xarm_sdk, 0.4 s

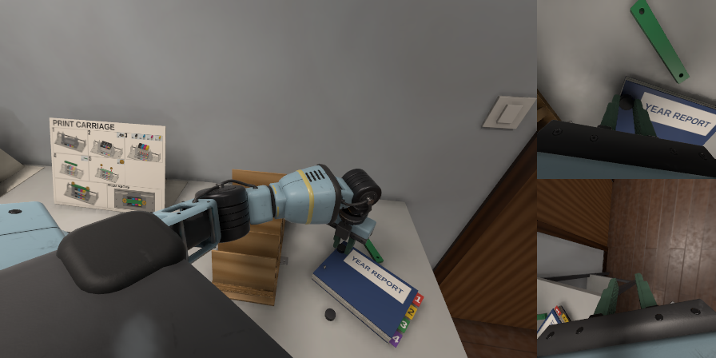R 415 -313 96, 49 -7 -87, -62 -73 -29, 30. L 576 165 49, -1 -1 -100, -1 -100 1, 24. Base. Head 40 38. Camera 122 55 620, 60 50 -62, 64 -77 0
right.set_servo_cartesian([415.4, -313.1, 96.2, -161.8, -23.7, -47.8])
right.set_gripper_position(235)
left.set_servo_cartesian([576.0, 165.4, 48.5, 179.7, 0.8, -0.3])
left.set_gripper_position(183)
base.move(0.0, 0.0, 0.0)
head.move(39.7, 38.4)

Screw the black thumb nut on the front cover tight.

right.set_servo_cartesian([415.5, -313.2, 96.2, -161.8, -23.7, -47.8])
left.set_servo_cartesian([576.9, 164.4, 49.5, 179.3, -0.1, -47.0])
left.set_gripper_position(0)
